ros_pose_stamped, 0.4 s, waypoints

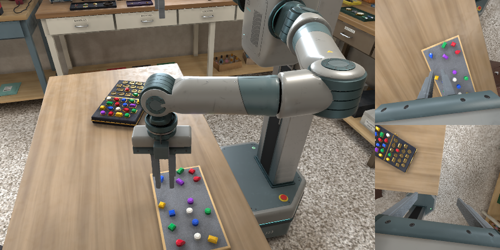R 459 -248 259, 0 0 -100, 0 -100 0, 128. L 566 559 66, 0 -1 -100, -98 20 0, 23. Base. Camera 615 1064 629, -17 -78 -60, -98 21 0
right_pose: {position: {x: 0.4594, y: -0.2475, z: 0.2587}, orientation: {x: -1.000, y: 0.000, z: 0.001, w: 0.000}}
right_gripper: {position: 0.1280}
left_pose: {position: {x: 0.5656, y: 0.5589, z: 0.0657}, orientation: {x: 0.632, y: -0.775, z: 0.004, w: 0.001}}
left_gripper: {position: 0.0227}
base: {forward: 0.0000, left: 0.0000, turn_left: 0.000}

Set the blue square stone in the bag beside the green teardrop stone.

right_pose: {position: {x: 0.4594, y: -0.2473, z: 0.2588}, orientation: {x: -1.000, y: 0.000, z: 0.001, w: 0.001}}
left_pose: {position: {x: 0.5600, y: 0.6194, z: 0.0413}, orientation: {x: 0.712, y: -0.702, z: 0.001, w: -0.001}}
